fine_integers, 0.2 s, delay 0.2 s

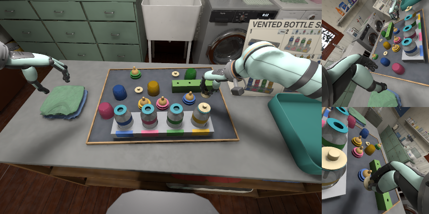R 516 -143 104, 0 0 -100, 65 76 0, 4, tips 12 29 104, 18 48 106, 4 44 104. L 420 325 214, 0 0 -100, -82 58 0, 46, tips 12 -10 105, 18 -68 105, 3 -69 105. Base. Head 3 45. Camera 153 5 493, 59 4 -81, 6 -100 -1
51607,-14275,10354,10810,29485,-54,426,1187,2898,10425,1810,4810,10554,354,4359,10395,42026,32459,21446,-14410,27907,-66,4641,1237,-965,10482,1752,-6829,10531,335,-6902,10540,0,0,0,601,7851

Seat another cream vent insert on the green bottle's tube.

47439,-9424,16449,8778,30234,4,0,1487,3998,10126,1711,3836,10174,365,4307,10324,42036,32489,21430,-14412,27909,-72,4637,1264,-903,10482,1748,-6842,10531,330,-6971,10530,13,1,0,592,7847
